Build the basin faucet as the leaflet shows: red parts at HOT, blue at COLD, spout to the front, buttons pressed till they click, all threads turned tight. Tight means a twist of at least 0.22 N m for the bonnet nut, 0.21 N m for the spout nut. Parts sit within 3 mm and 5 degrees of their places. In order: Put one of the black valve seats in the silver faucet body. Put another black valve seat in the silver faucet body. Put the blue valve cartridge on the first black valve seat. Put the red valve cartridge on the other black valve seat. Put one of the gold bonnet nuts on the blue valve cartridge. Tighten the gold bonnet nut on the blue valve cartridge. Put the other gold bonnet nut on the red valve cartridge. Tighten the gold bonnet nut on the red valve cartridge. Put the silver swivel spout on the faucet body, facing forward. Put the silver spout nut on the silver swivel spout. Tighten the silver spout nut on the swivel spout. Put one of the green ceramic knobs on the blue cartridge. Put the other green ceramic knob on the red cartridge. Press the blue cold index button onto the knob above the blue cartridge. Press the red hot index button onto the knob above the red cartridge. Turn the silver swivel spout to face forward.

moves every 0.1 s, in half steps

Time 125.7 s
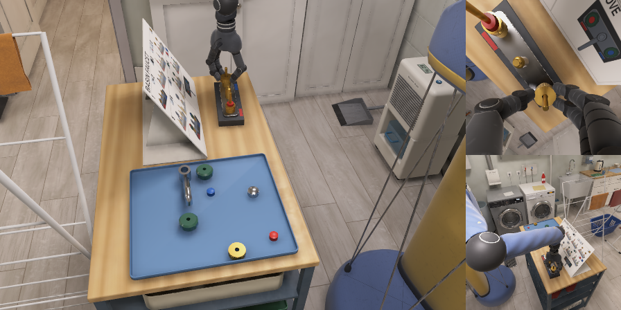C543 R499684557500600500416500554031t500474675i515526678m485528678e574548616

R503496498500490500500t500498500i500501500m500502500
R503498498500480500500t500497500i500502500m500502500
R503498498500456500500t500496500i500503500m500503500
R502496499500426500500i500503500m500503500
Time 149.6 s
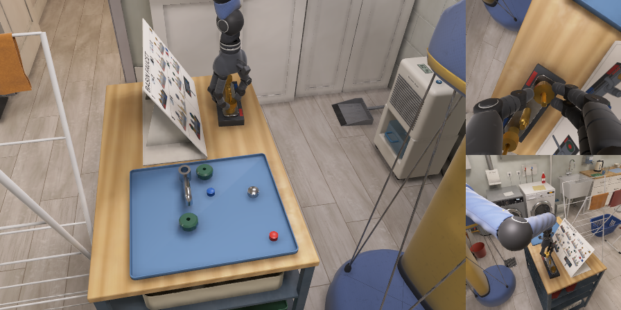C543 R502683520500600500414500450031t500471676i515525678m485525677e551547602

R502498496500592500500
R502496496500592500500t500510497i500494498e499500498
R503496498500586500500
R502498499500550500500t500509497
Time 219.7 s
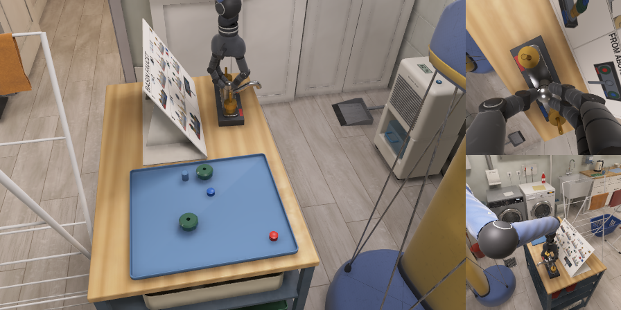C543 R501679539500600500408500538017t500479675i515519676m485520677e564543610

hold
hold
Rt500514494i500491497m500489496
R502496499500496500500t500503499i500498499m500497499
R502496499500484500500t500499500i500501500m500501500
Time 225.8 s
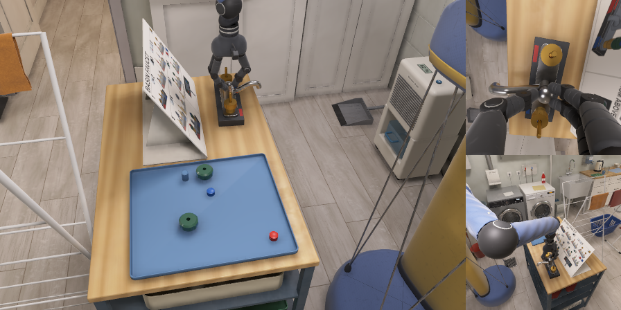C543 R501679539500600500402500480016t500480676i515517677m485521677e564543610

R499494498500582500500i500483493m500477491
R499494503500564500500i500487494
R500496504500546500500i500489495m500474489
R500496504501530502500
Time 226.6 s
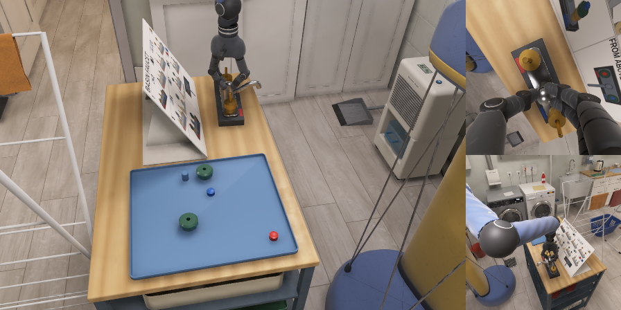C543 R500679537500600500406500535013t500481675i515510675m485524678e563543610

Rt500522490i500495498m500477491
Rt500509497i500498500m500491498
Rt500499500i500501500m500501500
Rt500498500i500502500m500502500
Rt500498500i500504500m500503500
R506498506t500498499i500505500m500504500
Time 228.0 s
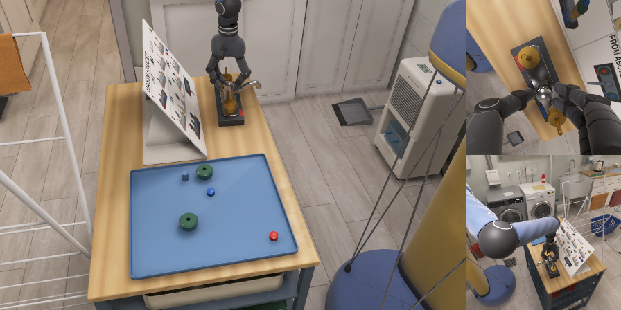C543 R501679539500600500406500535033t500471677i515528678m485527678e564543611

R502456496t500488500i500511500m500512500
R506442478t500487500i500512500m500513500
R510438457500498500500
R514462432502488499500e464490481
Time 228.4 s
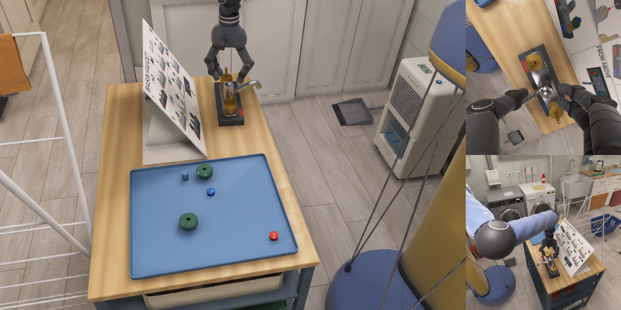C543 R502668534499600500406500535057t500459677i515539678m485539678e565542611

R514492412502476499500
R514510403502466499500
R517518403499458498500
R512520404499454498500e432508449
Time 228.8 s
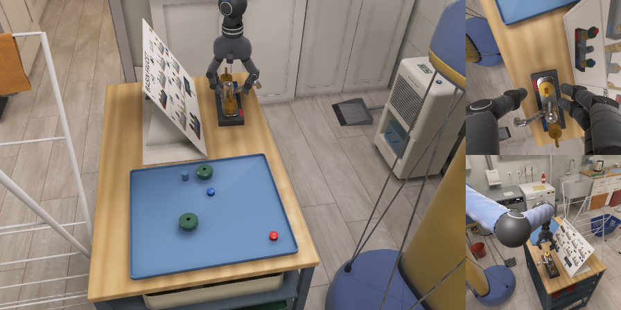C543 R504669514500600500401500511059t500458677i515540678m485540678e550542601

R505520407500454500500e427504440
R496520403498454501500
R490518405498454501500
R482518407500454500500
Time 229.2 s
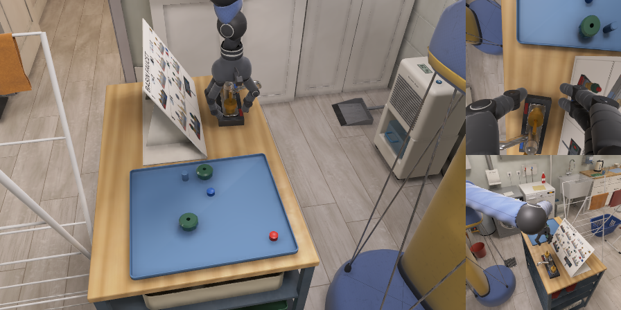C543 R503674493500600500403500475059t500458677i515540678m485540678e533544586

R472518410500454500500
R467518409497454499500e440506422
R464518412498454501500
R461516414498454501500
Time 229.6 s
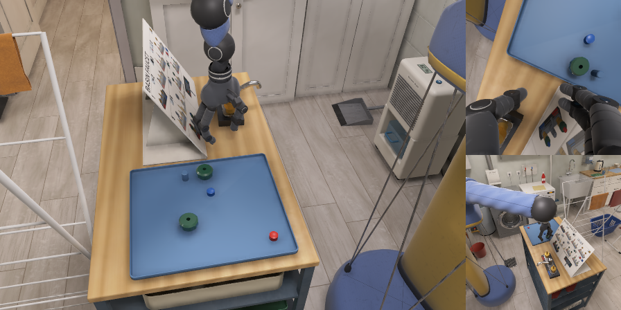C543 R495679474500600500418500443059t500458677i515540678m485540678e518545567

R462516416500454500500
R464514424501454502500
R469512433499456503500e467502434
R477508451498464501500
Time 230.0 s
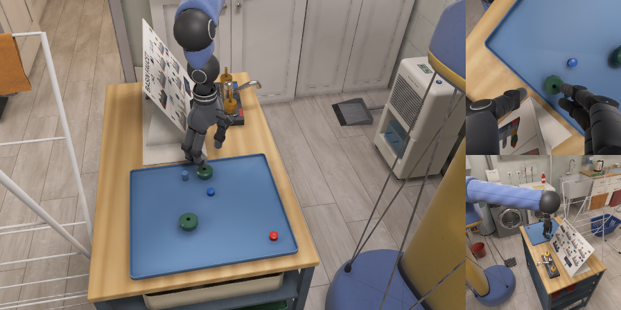C543 R487683457500600500443501418059t500458677i515540678m485540678e509547549

R487502468498476501500
R497500486498488501500
hold
hold
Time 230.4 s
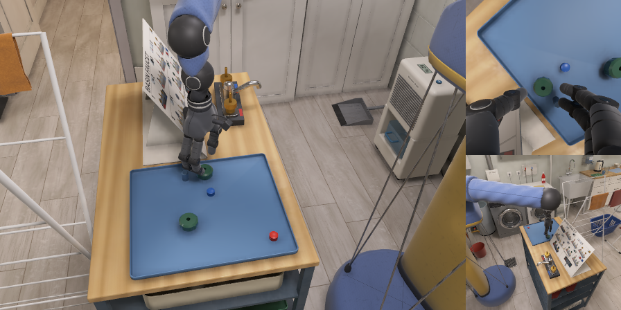C543 R484684453501600500453500412059t500458677i515540678m485540678e507547545

R502516499501500502500
R501536497
R502544496
R503542498
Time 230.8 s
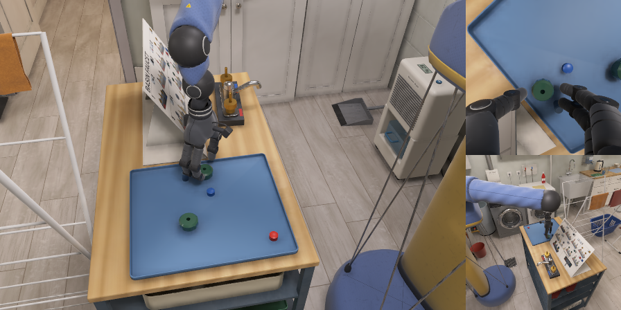C543 R484691453500600500453500412059t500458677i515540678m485540678e506551543

R502530499e500516496
R504518500
R503506498
hold
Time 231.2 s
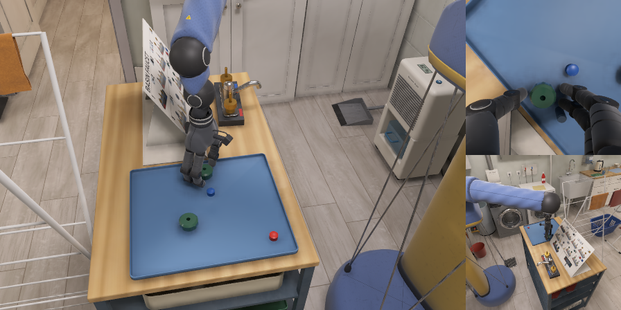C543 R484696453500600500453500412059t500458677i515540678m485540678e506553542

hold
R505496502t500505500i500496500m500496500
R509496504i500495500m500495500
Rt500505500i500495500m500495500
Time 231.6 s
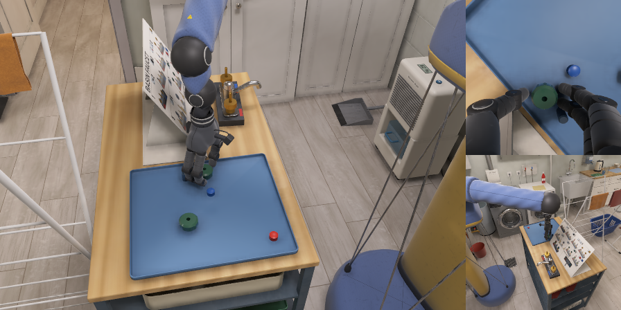C543 R485696453500600500453500412052t500462677i515537678m485537678e506553543

Rt500506500i500495500m500495500
Rt500506500i500495500m500495500
Rt500506500i500495500m500495500
Rt500506500i500495500m500495500
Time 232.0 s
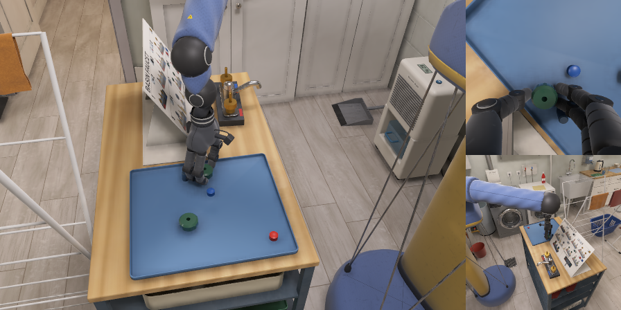C543 R485696453500600500453500412041t500468677i515531678m485533678e506553543

Rt500501500i500495500m500501500
Ri500495500m500501500
Rt500505498i500498499m500496499
Rt500511497i500494498m500492498
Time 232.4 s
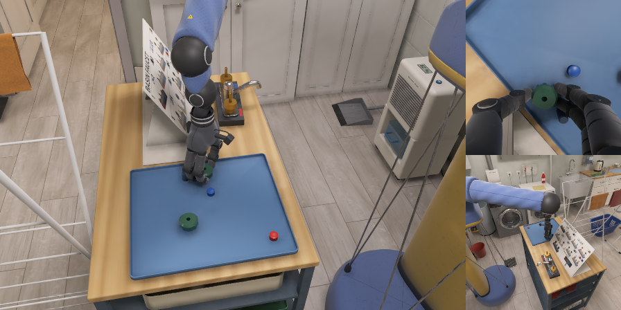C543 R485696453500600500453500412040t500468677i515529679m485533678e506553543

hold
Rt500511497i500493498m500492498
Rt500511497i500492498m500491498
R502496499
R502488499
R502478499
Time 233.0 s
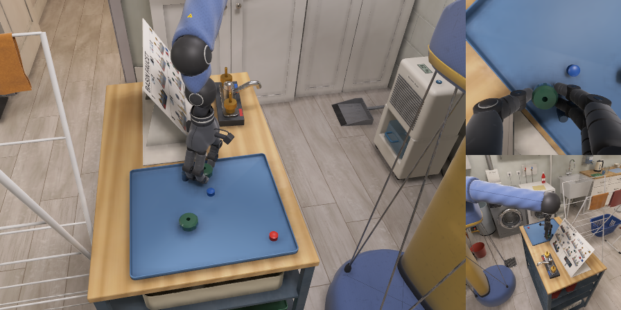C543 R485695453500600500453500412037t500470677i515529678m485532678e507553543

R503466501
R504454502
R505440518500502500500e510468529
R506434536500504500500t500512497i500491498m500490498e516464541
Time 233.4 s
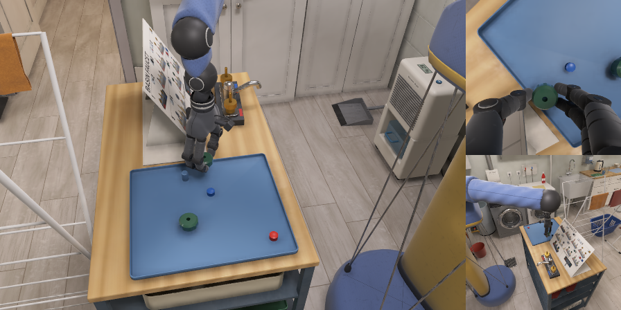C543 R486684456499600500452499412037t500470677i515529678m485532678e508548547

R508436560500506500500t500514496i500489497m500489497e528464562
R514444582502508499500t500515495i500488496m500487497
R517460596501508497500
R515470600501508497500
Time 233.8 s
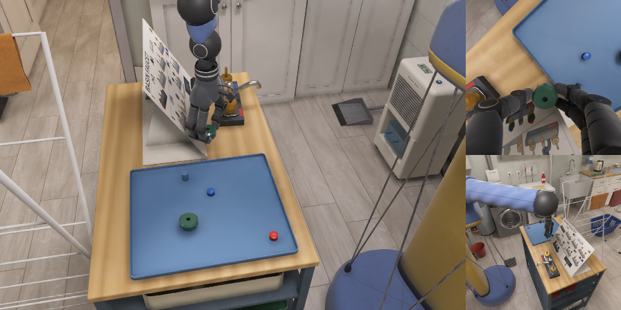C543 R488674475500600500447500415037t500471676i515529678m485532678e517541564

R514476602502510499500i500489497e559488588
R515478600500510500500e563488584
R514478598500508500500e567492582
R515476600502508499500
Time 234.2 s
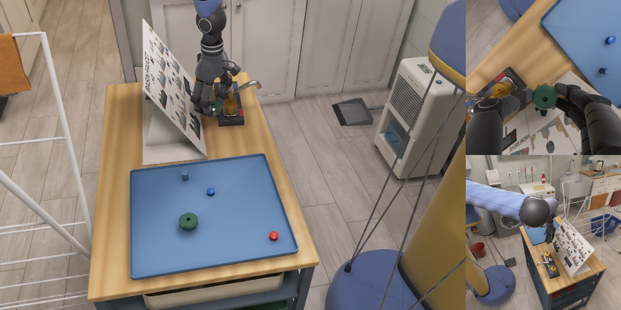C543 R491670494500600499442499419037t500471676i515529678m485532678e531538584

R516480601502508499500
R514478602503508501500
R515478600503508501500
R515478600502508499500
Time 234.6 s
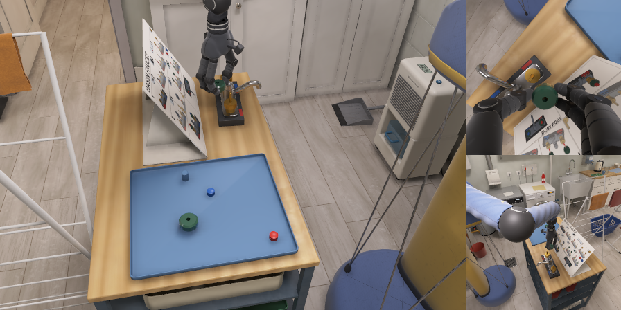C543 R494666517500600500437500422037t500471676i515529678m485532678e548538600

R515478600500510500500
R514478602500510500500
R515480600502508499500
R515482600502508499500
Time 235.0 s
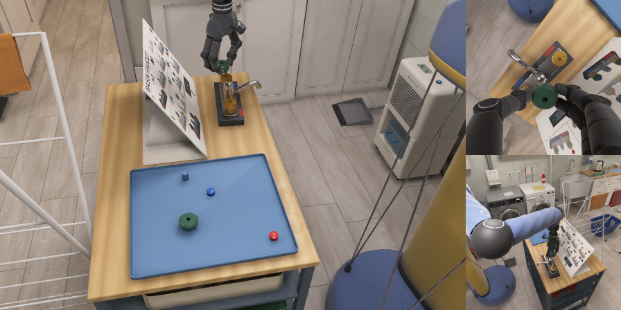C543 R496662540500600499432499427037t500471676i515529678m485532678e567540613

R513486589503508501500
R512492574503508501500
R508502546502508499500
R505510525
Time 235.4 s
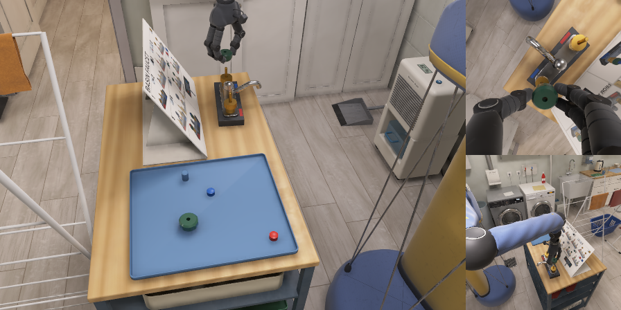C543 R499662557500600499427500432037t500471676i515529678m485532678e579541618

R502514508501502502500
R503514501
R504512500
R503508498
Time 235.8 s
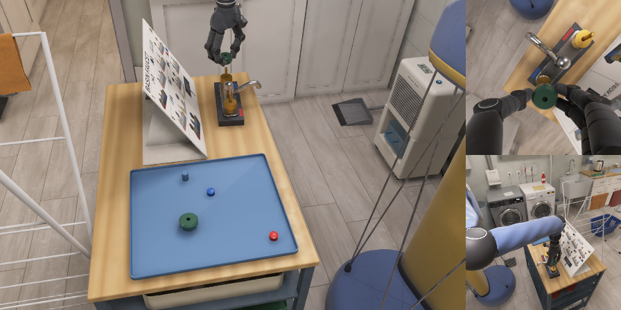C543 R499665558500600500427500432037t500471676i515529678m485532678e579541619

R503504498
R503502498
hold
hold
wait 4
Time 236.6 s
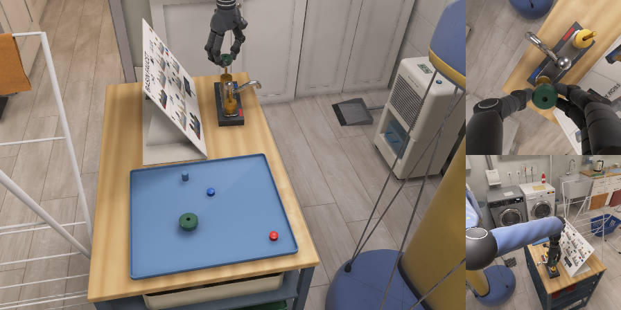C543 R499666558500600500427500432037t500471676i515529678m485532678e579541618

R504502500
R506510499
R506512499
R504510500
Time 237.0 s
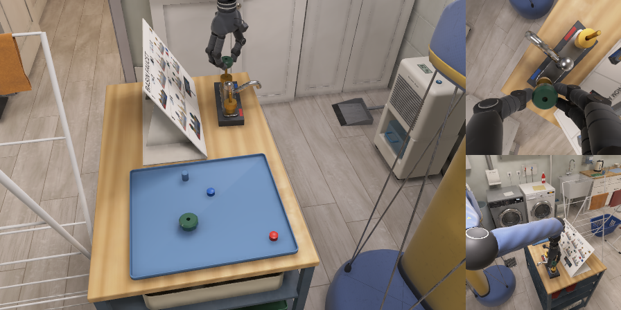C543 R499669558500600500427500432037t500471676i515529678m485532678e578541618

R503508498
R503510498
R503514498
R502520499
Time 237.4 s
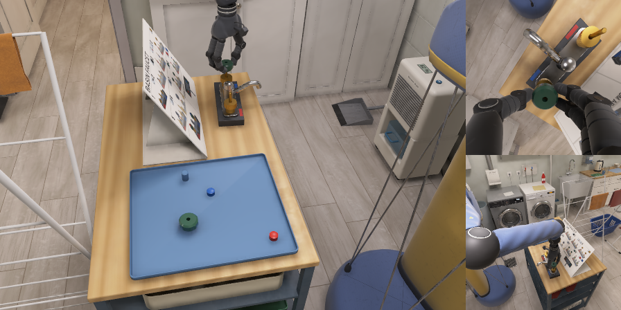C543 R499673558500600500427500432037t500471676i515529678m485532678e577541618

R502522499
R504522500
R503520498
R503518498
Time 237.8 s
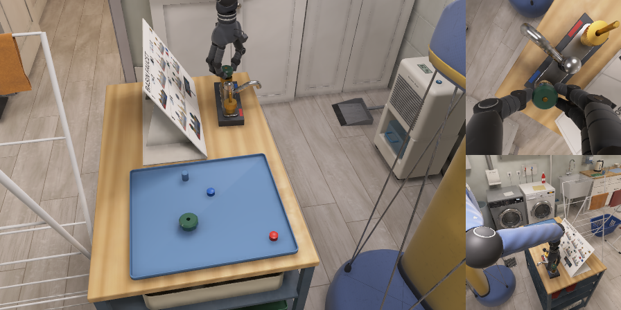C543 R499678558500600500427500432037t500471676i515529678m485532678e575542617

R503510498
hold
hold
hold
Rt500507498i500494498m500493498
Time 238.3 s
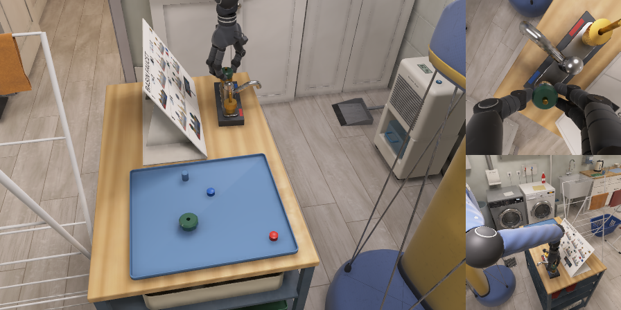C543 R499679558500600500427500432037t500471676i515529678m485532678e575542617

Rt500499500i500499500m500499500
Rt500499500i500501500m500501500
Rt500498500i500503500m500503500
Rt500497500i500504500m500504500
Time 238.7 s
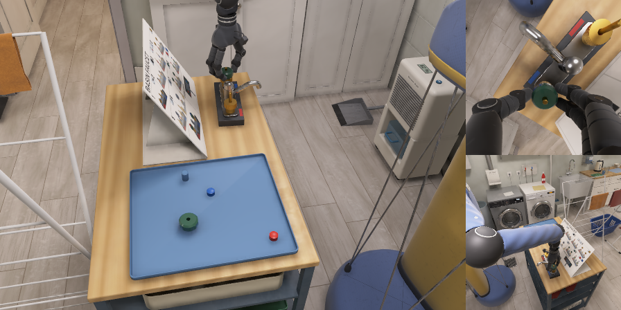C543 R499679558500600500427500432041t500469677i515531678m485534678e575542617

Rt500492500i500507500m500507500
Rt500493500m500505500
Rm500501500
hold
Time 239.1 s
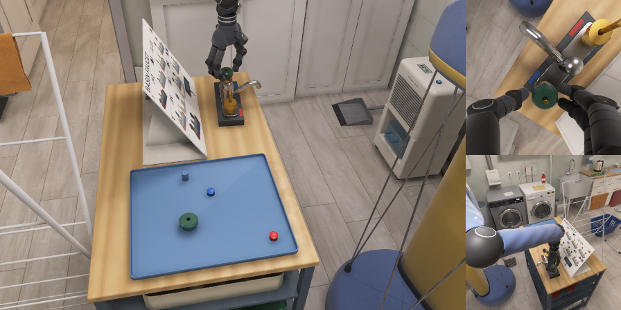C543 R499679558500600500427500432054t500461677i515537678m485539678e575542617

hold
hold
R502494499
hold
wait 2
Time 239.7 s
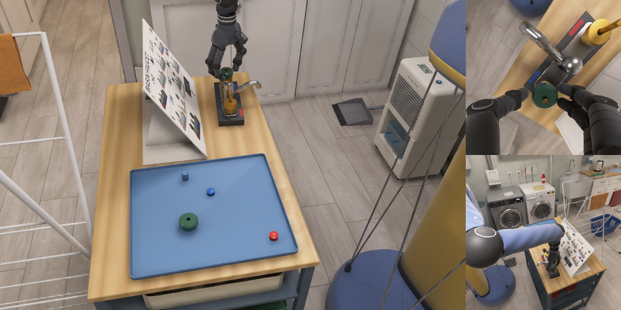C543 R499679558500600500427500432054t500461677i515538678m485538678e575542617

R503478498t500497500i500503500m500503500
R504456495
R504440479m500502500
R504438459
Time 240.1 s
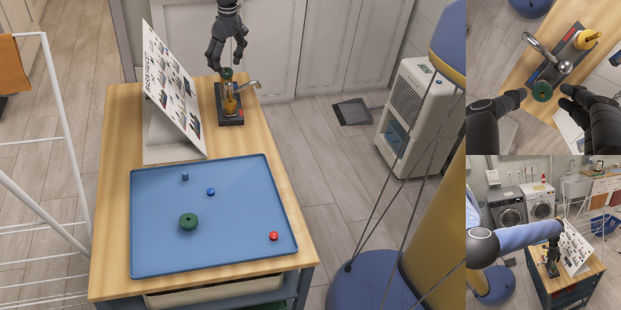C543 R500670555499600500427499432059t500458677i515540678m485540678e577541618

R506456430
R507480407
R508500397
R507508395499498498500
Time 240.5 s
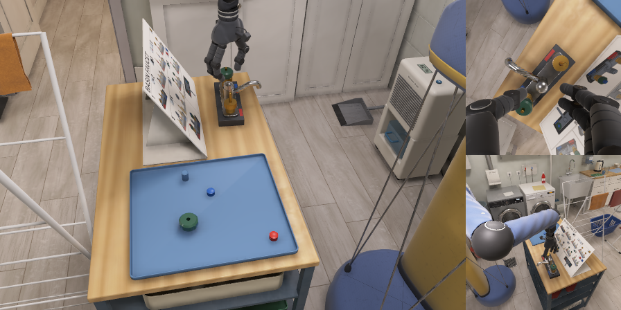C543 R500667535500600500427500432059t500458677i515540678m485540678e567541612

R508510397
R510510396500498500500
R513512396e413474439
R511512397e415470435
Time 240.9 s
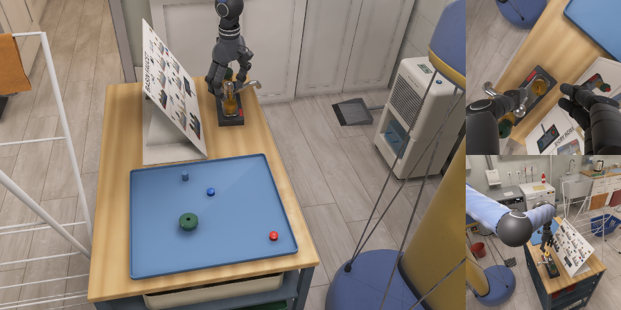C543 R502670514500600501427500431059t500458677i515540678m485540678e551542602

R507510386498498501500e411480424
R504512390e420500423
R500512399e430508425
R496512399e432506424
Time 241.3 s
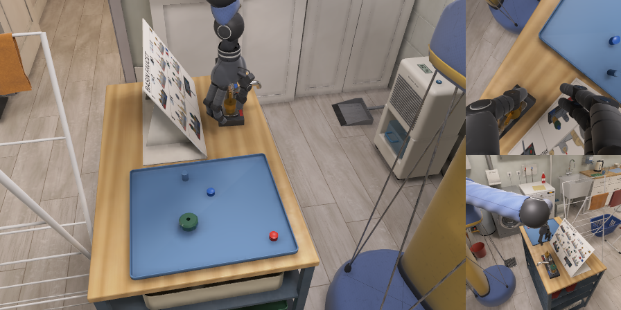C543 R502673490500600501428500430059t500458677i515540678m485540678e531540584

R490510397498498501500
R486510398
R480510399500498500500
R476510401e446512413
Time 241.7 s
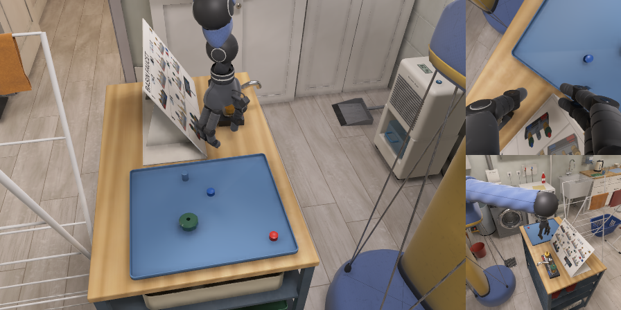C543 R497676467500600501429501429059t500458677i515540678m485540678e516542564

R473510400498498501500e451510408
R473510403e457512412
R471508404e462514411
R470510402498498501500e465516410
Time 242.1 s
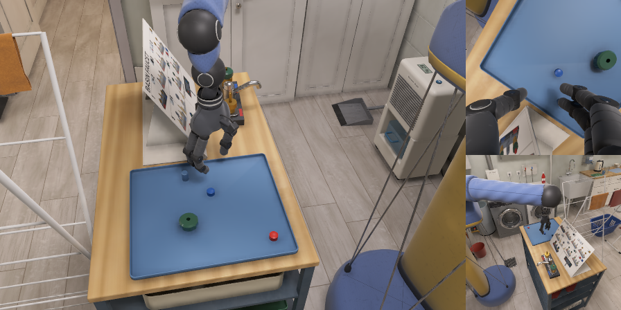C543 R490679446500600500430500429059t500458677i515540678m485540678e506544543

R470510402e469520409
R470510402e473520407
R471510404e476516405
R472510406498498501500
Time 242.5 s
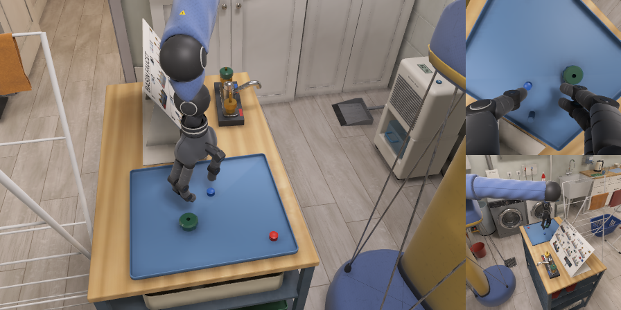C543 R483682424501600500430501428059t500458677i515540678m485540678e499547521

R475508415
R479506427499498503500
R487502448
R493500467
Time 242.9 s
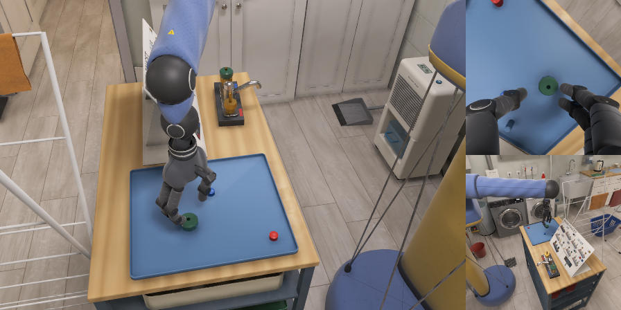C543 R478684410500600500431500427059t500458677i515540678m485540678e497550506

R497498483
R500498496
hold
hold
